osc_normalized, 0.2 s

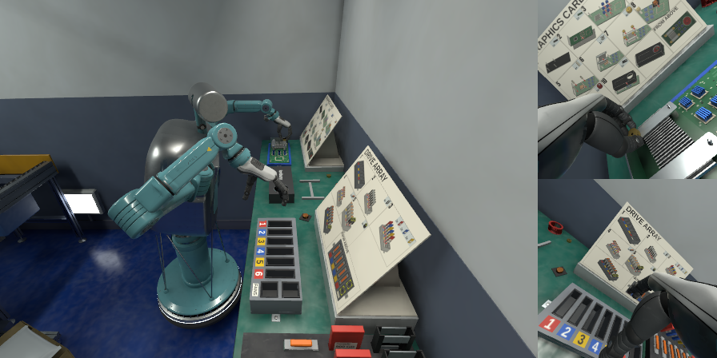R 339 -419 241, 0 0 -100, 94 -35 0, 96, tips 15 -12 123, 21 106 124, 4 106 125. L 589 447 61, 0 0 -100, -98 19 0, 13, tips 22 -32 124, 24 -62 126, 5 -58 124. Base. Camera 255 -1069 701, 13 85 -52, 99 -17 -3

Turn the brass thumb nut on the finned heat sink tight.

[0.000, 0.000, 0.000, 0.000, 0.000, 0.000, -1.00, 0.000, 0.000, 0.000, 0.000, 0.000, 0.000, 0.000, 0.000, 0.000, 0.000, 0.000, 0.000, 0.000, 0.000, 0.000, 0.69, 0.013, 0.026, 0.007, 0.001, -0.027, 0.007, -0.002, -0.019, 0.007, 0.000, 0.000, 0.000]
